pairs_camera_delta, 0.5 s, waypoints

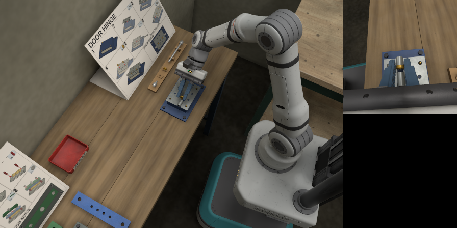R 42 -73 1302, -33 86 38, -88 -43 20, 16. Camera 2069, 2 -45 -89

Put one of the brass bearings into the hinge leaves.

position x=+2 y=+6 z=+17 rotation rx=+0.0 ry=+0.2 rz=+0.4 grip=-2
